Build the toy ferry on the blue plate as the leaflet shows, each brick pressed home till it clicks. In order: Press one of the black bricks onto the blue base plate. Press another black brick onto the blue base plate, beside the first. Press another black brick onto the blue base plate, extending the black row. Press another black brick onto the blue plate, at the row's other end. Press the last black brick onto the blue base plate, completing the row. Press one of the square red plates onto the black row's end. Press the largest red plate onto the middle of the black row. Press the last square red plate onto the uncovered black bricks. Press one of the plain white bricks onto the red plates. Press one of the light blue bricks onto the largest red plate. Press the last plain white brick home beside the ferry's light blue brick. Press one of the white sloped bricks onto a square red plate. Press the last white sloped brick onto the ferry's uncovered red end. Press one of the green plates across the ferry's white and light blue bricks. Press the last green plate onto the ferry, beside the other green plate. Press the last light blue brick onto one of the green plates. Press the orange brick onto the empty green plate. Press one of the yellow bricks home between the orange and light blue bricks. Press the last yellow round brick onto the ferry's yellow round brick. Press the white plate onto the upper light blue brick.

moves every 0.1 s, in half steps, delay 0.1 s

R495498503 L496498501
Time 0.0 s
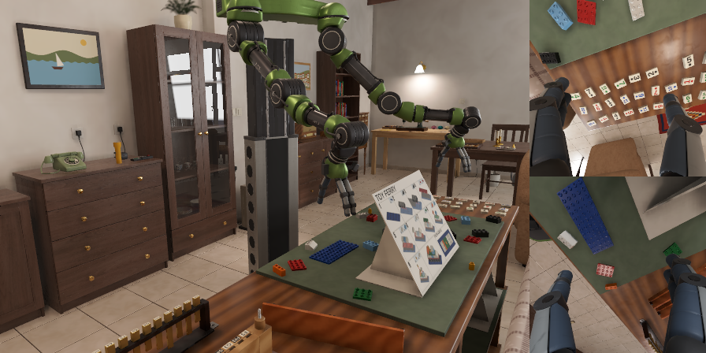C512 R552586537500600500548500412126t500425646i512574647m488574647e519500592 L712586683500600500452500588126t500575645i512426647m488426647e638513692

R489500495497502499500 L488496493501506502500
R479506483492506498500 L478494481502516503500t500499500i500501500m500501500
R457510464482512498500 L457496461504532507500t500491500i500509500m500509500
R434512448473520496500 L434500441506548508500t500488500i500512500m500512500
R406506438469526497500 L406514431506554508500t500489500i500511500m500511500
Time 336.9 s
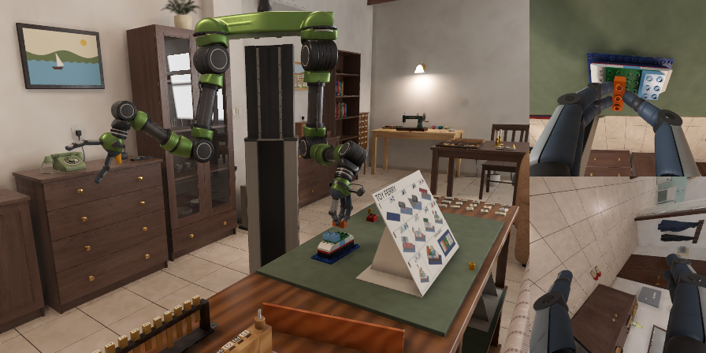C512 R340556580433552447458415469126t500425646i512574647m488574647e428556651 L564611571500600503433502426009t500514644i512488646m488488647e550557664

L514524510501498494500
Lt500478489m500521490
hold
hold
hold
hold
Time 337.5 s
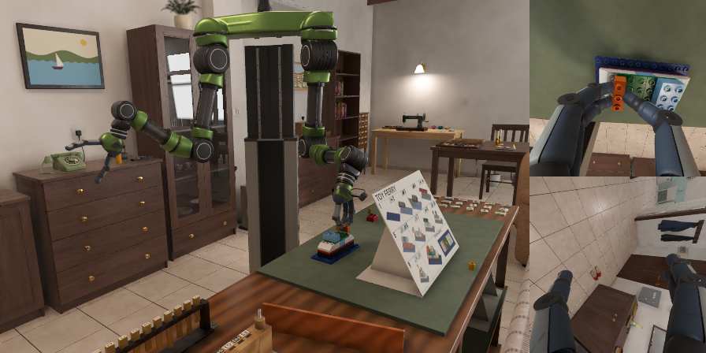C512 R340556580433552447458415469126t500425646i512574647m488574647e428556651 L566614572502600504434504425009t500514644i512488646m488488647e550557665

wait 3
L498498501
L497498499503498501500
L499502498
L502506499502500499500
L504510499
L504508499
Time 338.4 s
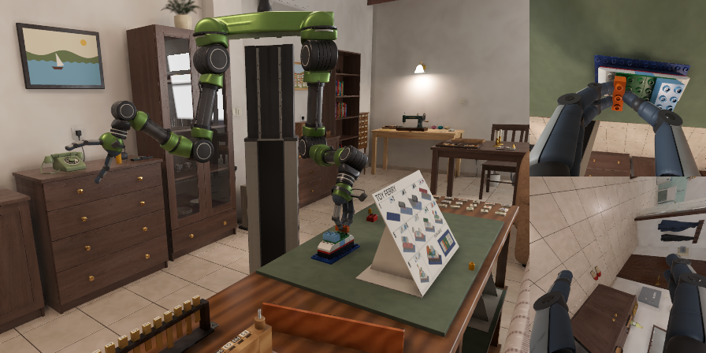C512 R340556580433552447458415469126t500425646i512574647m488574647e428556651 L566615571503600505434506425009t500514644i512488646m488488647e550557664

L504506502
hold
L499502506
L496500505
L497502502
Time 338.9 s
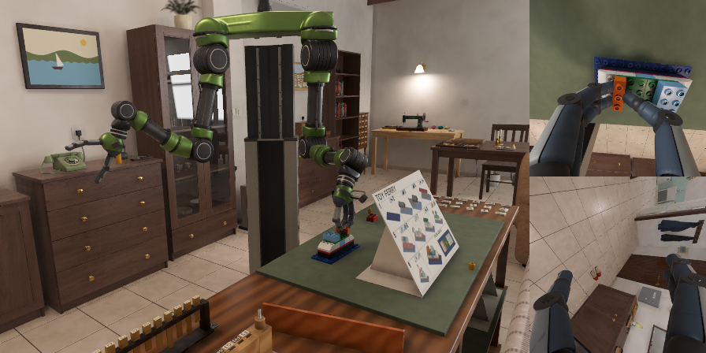C512 R340556580433552447458415469126t500425646i512574647m488574647e428556651 L566616571503600505434506425009t500515644i512488646m488488647e550557664

L499500498
L502500499
L503502501
L503506501
L503512501
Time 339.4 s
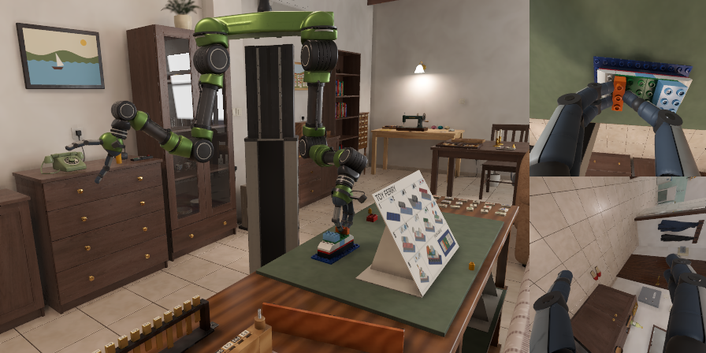C512 R340556580433552447458415469126t500425646i512574647m488574647e428556651 L566616571503600505434506425009t500514644i512488646m488488647e550557664

L502518503
L502522503
R503498501
Lt500479490i500521490m500522489
Lt500477489i500520491m500520491
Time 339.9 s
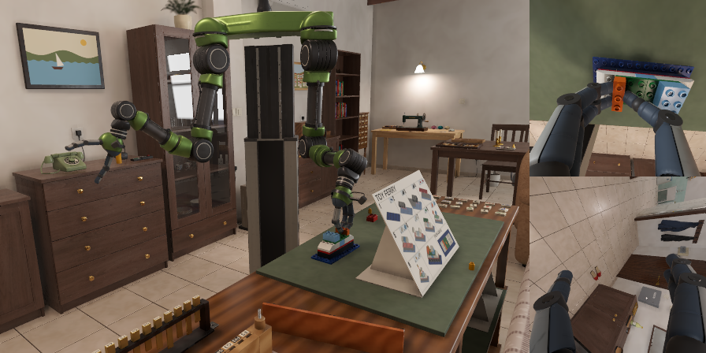C512 R340556581433552447458415469126t500425646i512574647m488574647e428556651 L566617571503600504434505425009t500514643i512488646m488488646e550557664

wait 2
L502506503
L503498501t500483493i500515494m500516494
L503496501t500494498i500505498m500505498
Lt500501500i500499500m500499500
Lt500502500i500498500m500498500
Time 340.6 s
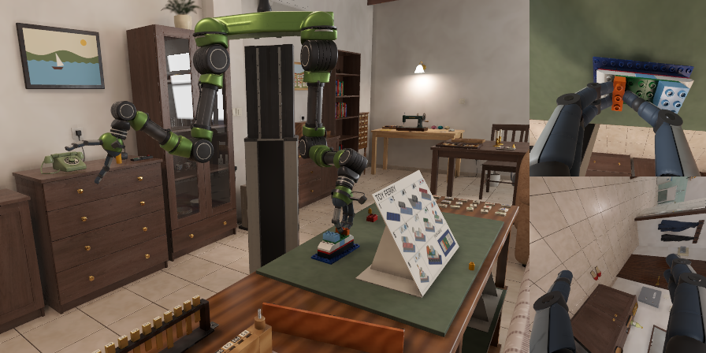C512 R340556580433552447458415469126t500425646i512574647m488574647e428556651 L566617571503600505434506425011t500515644i512487647m488487647e550557664

Lt500503500i500497500m500497500
Lt500504500i500497500m500497500
Lt500507501i500494500m500493500
Lt500505501
Lt500502501i500496500
hold
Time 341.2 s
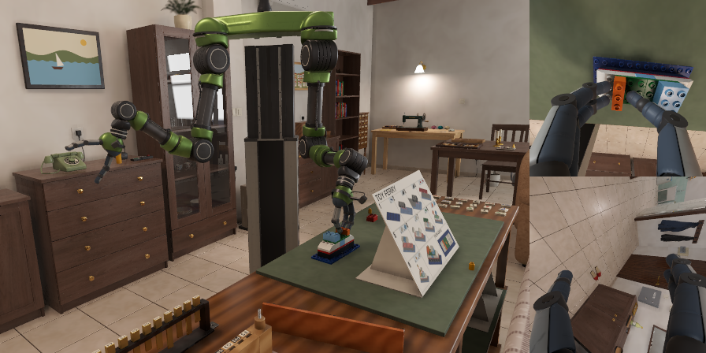C512 R340556580433552447458415469126t500425646i512574647m488574647e428556651 L566617571503600505434506425025t500522645i512480647m488480647e550557664

hold
Lt500501500i500499500
L501496502t500501500
L501482502
L503462501
L511436488501496502500
L520414472501490504500
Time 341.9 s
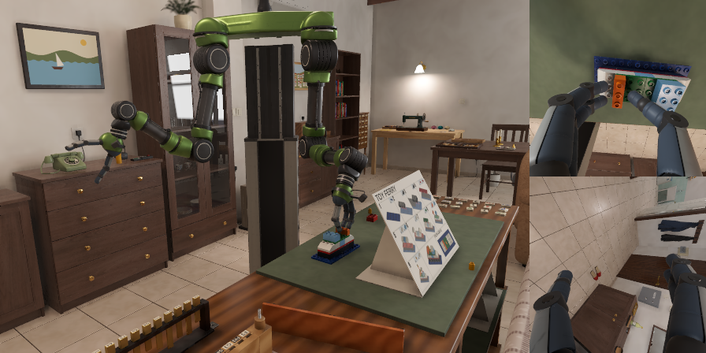C512 R340556580433552447458415469126t500425646i512574647m488574647e428556651 L566613571503600505434506425027t500523645i512479647m488478647e550557663

L532394454500484507500
L538386446501480509500
L544384444499480510500
L545388446499480510500
L550386445498482508500
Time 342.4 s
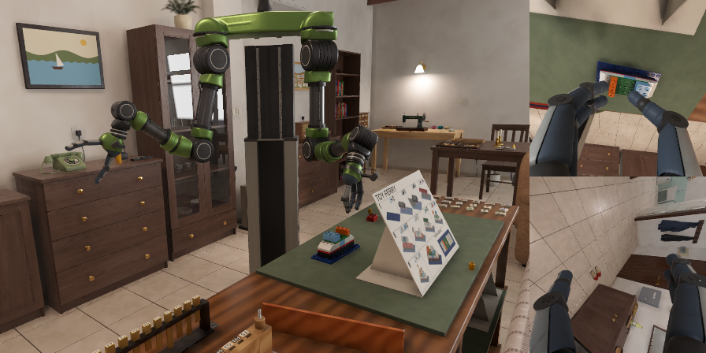C512 R340556580433552447458415469126t500425646i512574647m488574647e428556651 L573591561497600505443502418027t500523645i512479647m488478647e555558648

L555386442498480508500
L563386436496480508500
L569394434496480508500
L573412437494482506500
L574434438495486503500
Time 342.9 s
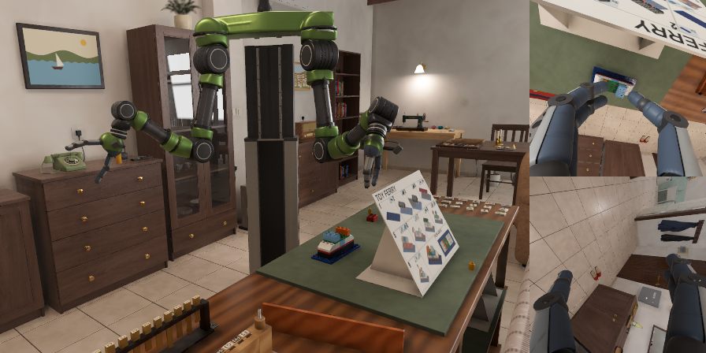C512 R340556580433552447458415469126t500425646i512574647m488574647e428556651 L583569549490600502455497411027t500523645i512479647m488478647e564556631

L576462442495488503500
L578486443494490502500
L578510448496490501500
L579528449
L583546447496494498500
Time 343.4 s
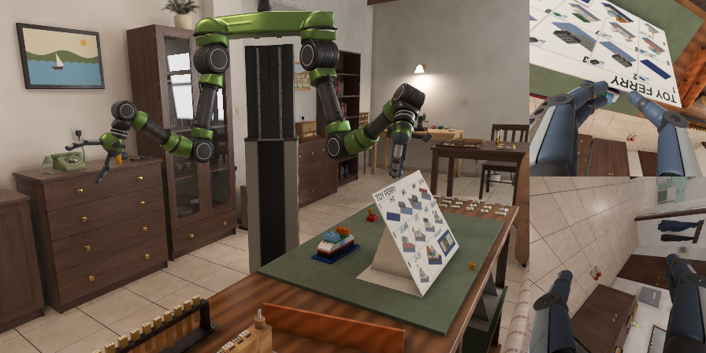C512 R340556580433552447458415469126t500425646i512574647m488574647e428556651 L600561535488599498463493407027t500523645i512479647m488478647e574550617

L590562444495492496500
L595578444492492496500
L599588446493492493500
L596594450492492491500
L596598453491492489500
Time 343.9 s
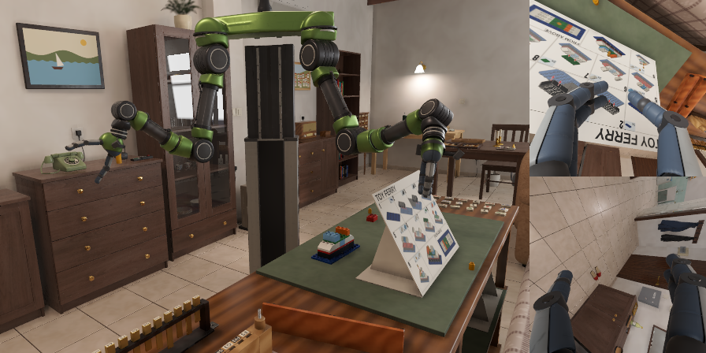C512 R341556580433552447458415469126t500425646i512574647m488574647e428556651 L621577522490599494469491406027t500523645i512478647m488478647e584544609

L593602459489492488500
L591602463488490486500
L582596471489490483500
L569582478489488483500
L552562484491490487500
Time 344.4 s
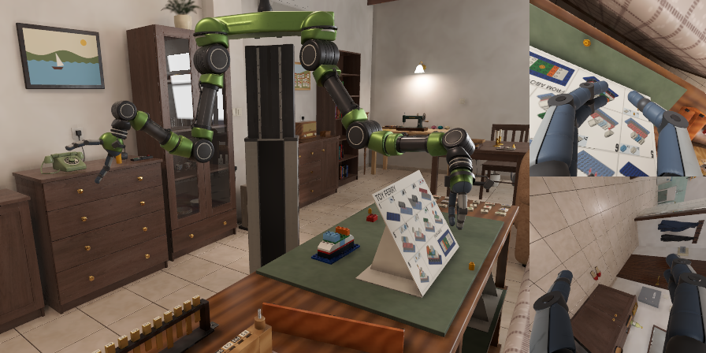C512 R341556580433552447458415469126t500425646i512574647m488574647e428556651 L641598513499599487474487404027t500523645i512478647m488478647e592537604

L535542491493492490500
L518522498496496493500
L507510500
hold
hold
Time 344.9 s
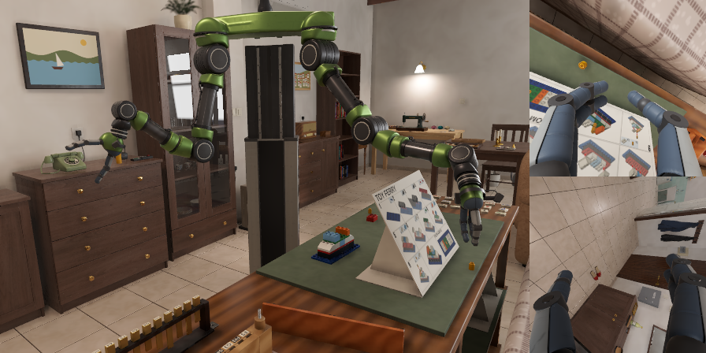C512 R341556580433552447458415469126t500425646i512574647m488574647e428556651 L647606511505599484477485404027t500523645i512478647m488478647e594535602

hold
hold
hold
L497496502
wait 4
R499508503e499508498 L499506503e499508498
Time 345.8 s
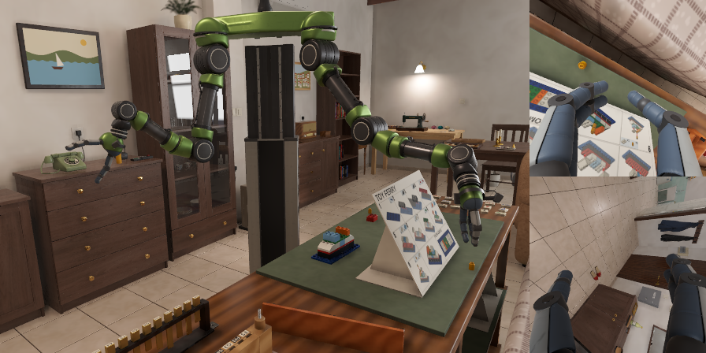C512 R341556580433552447458415469126t500425646i512574647m488574647e428556651 L647606511505599484477485404027t500523645i512478647m488478647e594535602

R499518503e499518498 L499516503e499518498
R499524503e499524498 L499522503e499524498
hold
hold
hold
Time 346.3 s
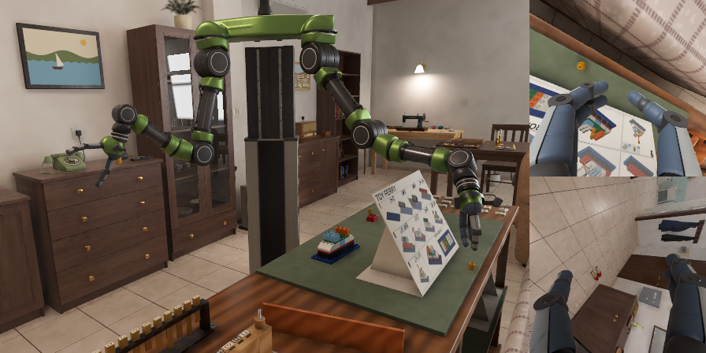C512 R341559580433552447458415469126t500425646i512574647m488574647e428559651 L647609511505599484477485404027t500523645i512478647m488478647e594539602

hold
L509506513504496502500
L522516526506492506500
L539530544510486508500
L549544559511482509500
R499500503 L545558564508478509500
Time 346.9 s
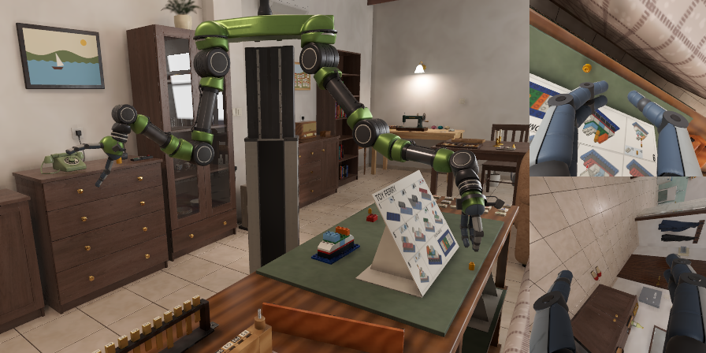C512 R341559580433552447458415469126t500425646i512574647m488574647e428559651 L651613516503599488483488402027t500523645i512478647m488478647e598536602

L533564560503478508500
L514558546498480504500
L502544532494484502500
L497524517
L497510509
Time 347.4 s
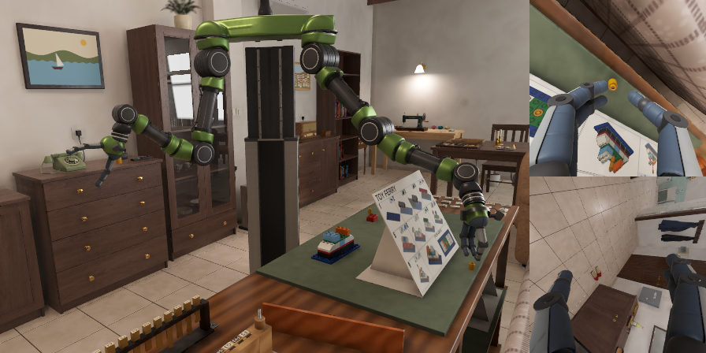C512 R341559580433552447458415469126t500425646i512574647m488574647e428559651 L656625526500599489498489401027t500523645i512478647m488478647e600537605

hold
hold
hold
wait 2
L498500501
R499504503 L498502501e501502497
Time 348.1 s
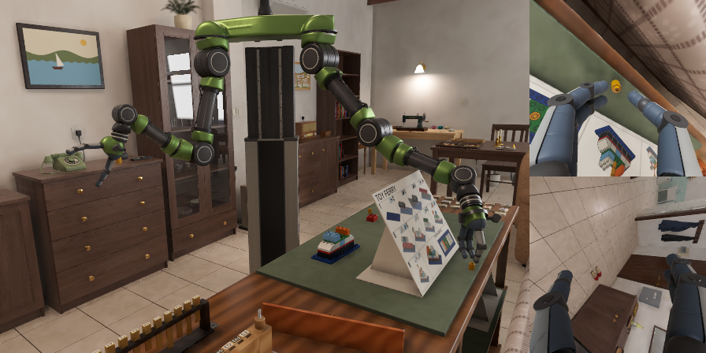C512 R341559580433552447458415469126t500425646i512574647m488574647e428559651 L656626526500599488498488401027t500523645i512478647m488478647e600537606

L498502501e501504497
R499504503
hold
L499498503
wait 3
L501508502
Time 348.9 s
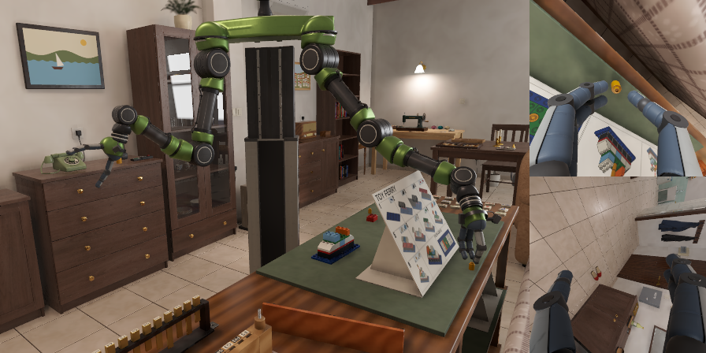C512 R341560580433552447458415469126t500425646i512574647m488574647e428560651 L656626526500599488498488401027t500523645i512478647m488478647e600538606

L503518501
L503526501
L501524502
L499516503
hold
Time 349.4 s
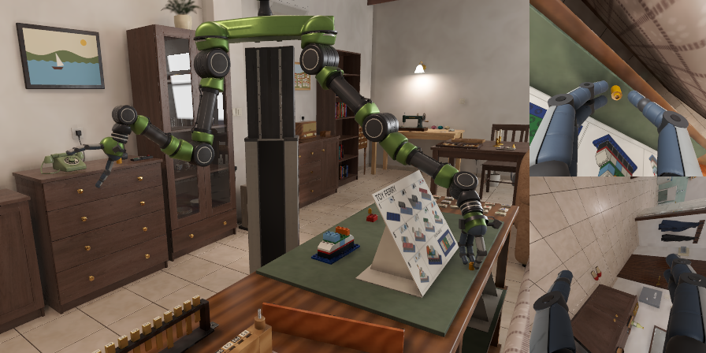C512 R341560580433552447458415469126t500425646i512574647m488574647e428560651 L657631526500599488498488401027t500523645i512478647m488478647e605531601

hold
Lt500496500i500504500m500505500
Li500505500m500506500
Lt500496500i500505500
Lt500496501i500505500m500506500
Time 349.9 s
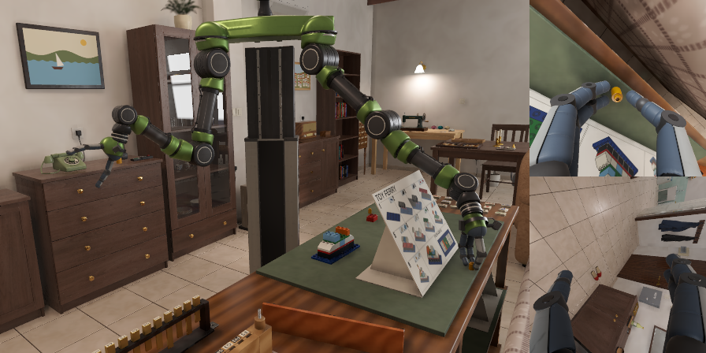C512 R341560580433552447458415469126t500425646i512574647m488574647e428560651 L657631526500599488498488401019t500519645i512482647m488483647e606530600

Lt500496500i500505500m500506500
Lt500495500i500505500m500506500
Lt500494500i500505500m500506500
Li500505500m500506500
Lt500501500i500505500m500501499
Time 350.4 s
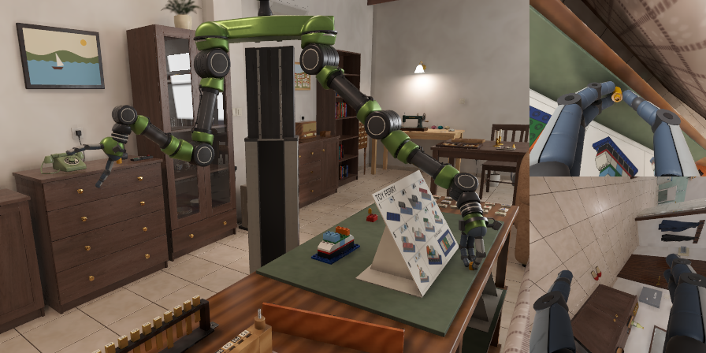C512 R341560580433552447458415469126t500425646i512574647m488574647e428560651 L657631526500599488498488401008t500514646i512489647m488489648e606530600

Li500506500
Lt500501499i500506500
Lt500493498i500502499m500506499
L499496503t500489497i500502498m500508498
Li500503497m500509498
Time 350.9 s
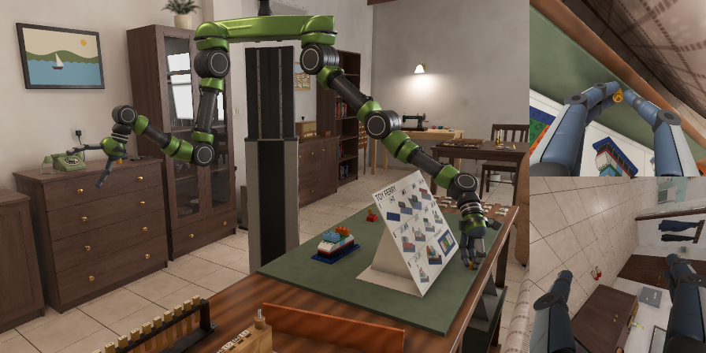C512 R341560580433552447458415469126t500425646i512574647m488574647e428560651 L657631526500599488498488401005t500514646i512493647m488489647e606530600

Li500505497
Lt500493498m500510496
hold
Li500504498
hold
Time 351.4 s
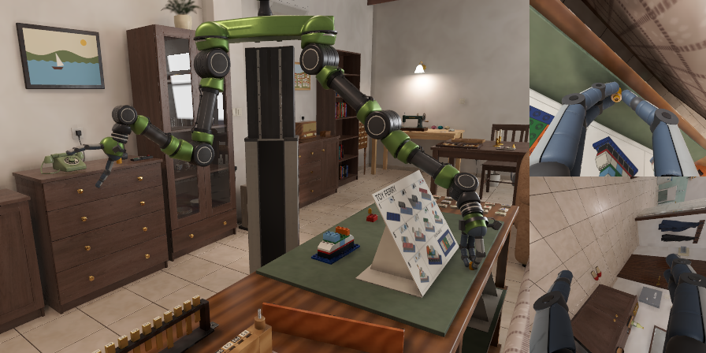C512 R341560580433552447458415469126t500425646i512574647m488574647e428560651 L657631526500599488498488401004t500513646i512493646m488489648e606530600

hold
L498494501
L498488501
L498480501t500493497i500503499m500510496
L497470502500502500500
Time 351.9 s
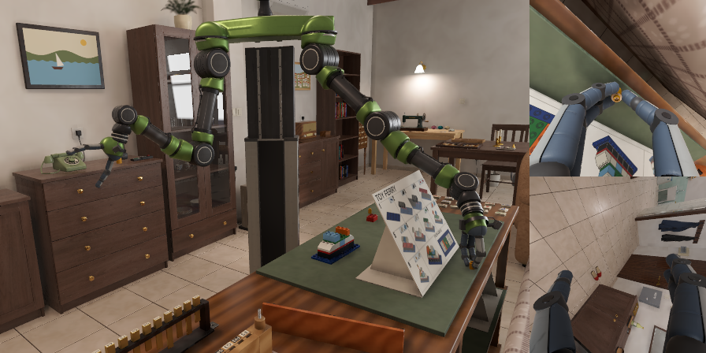C512 R341560580433552447458415469126t500425646i512574647m488574647e428560651 L657630526500599488498488401004t500513646i512493646m488489648e605531601

L487462494501510497500
L477456484502518496500
L462452468504532492500
R498500501 L448448458505540489500
L435442450504550488500
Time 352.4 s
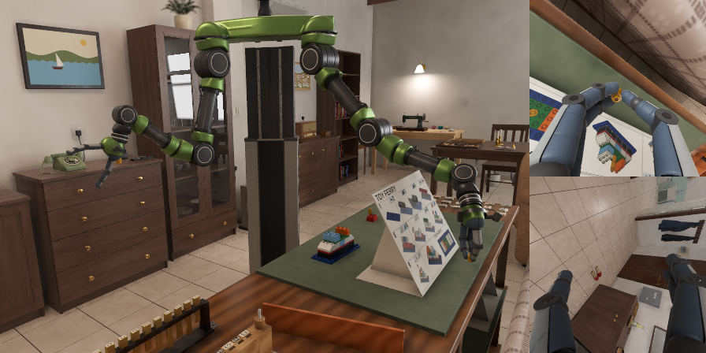C512 R341560580433552447458415469126t500425646i512574647m488574647e428560651 L652621521502599490482490402004t500513645i512493646m488489648e598537603

L426438446504556485500
L415430441503564483500i500503499m500511495
L404424439503570479500t500492497m500512495
L394418439500576478500t500491496i500504498m500513494
L387416439499578477500t500490496
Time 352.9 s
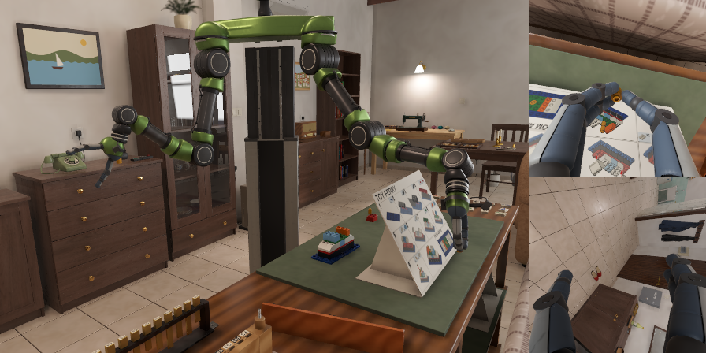C512 R341560580433552447458415469126t500425646i512574647m488574647e428560651 L633607508511599489439498421004t500513645i512493646m488490647e589539599

L383416444498578475500
L379418446497580473500i500504499m500513494
L380420453495580472500
L381424459493580471500
L390432468492574474500
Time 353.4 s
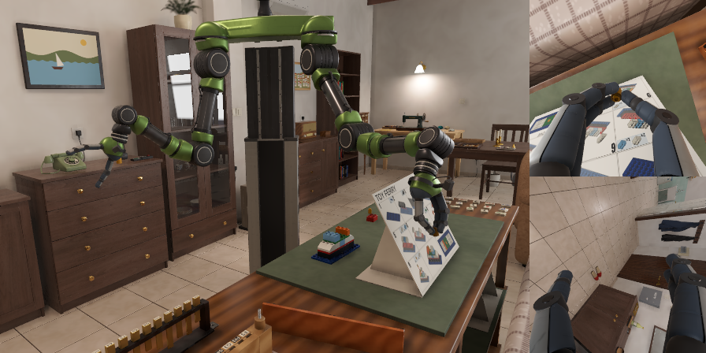C512 R341560580433552447458415469126t500425646i512574647m488574647e428560651 L608589496522595476406514468004t500512645i512493646m488490647e579541595

L400442476492568474500
L414452483492560477500
L425460488492556477500
L433466494493554478500t500492497i500503499
L438472498493552478500t500494498i500502499m500511495
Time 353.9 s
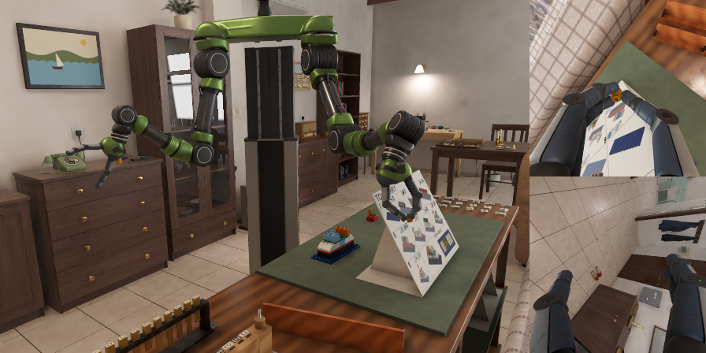C512 R340560580433552447458415469126t500425646i512574647m488574647e428560651 L591580492524589461405529508004t500512645i512493646m488490647e571542594

L442478503493550478500
L446482505493550478500
L451484506493550478500
L453490510494550477500
L460494512494550477500
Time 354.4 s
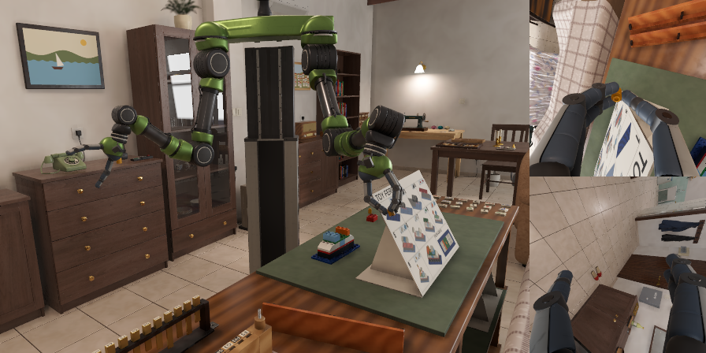C512 R340560580433552447458415469126t500425646i512574647m488574647e428560651 L578575492520582446423547542004t500513646i512493646m488490647e565545596

L461498514494552477500
L465502516493552476500
L467506520493552476500
L470510523495552474500
L473514525495550474500
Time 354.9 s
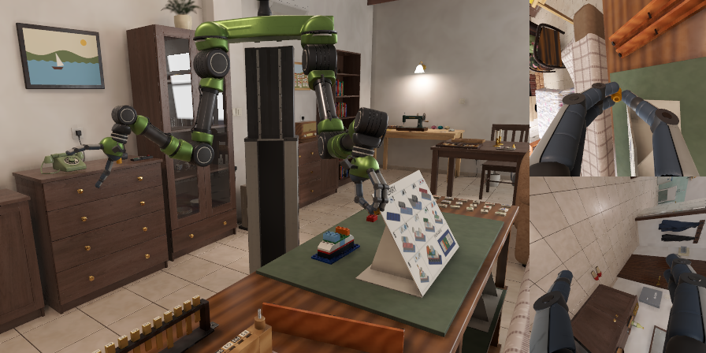C512 R340560580433552447458415469126t500425646i512574647m488574647e428560651 L570576495512576436453561564004t500513646i512493646m488490647e561549601

L475516527495550474500
L478518529495550474500
L481518529497552473500
L483520533498552472500
L485522534498554472500
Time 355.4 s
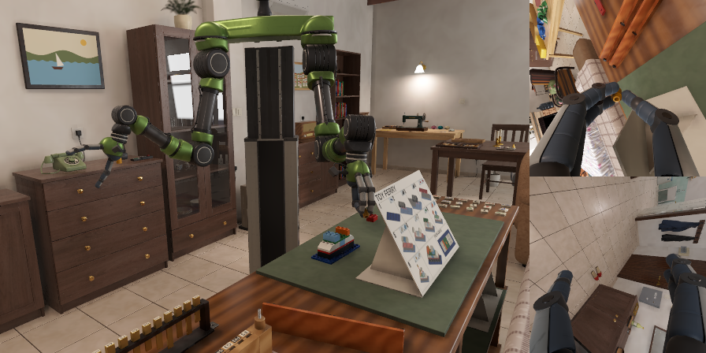C512 R340560580433552447458415469126t500425646i512574647m488574647e428560651 L565579500502573432489568572004t500513646i512493646m488490647e559552607

L487524538498554472500
L491524540499554469500
L493524543500556468500
L494524545500556468500
L495528547502558467500
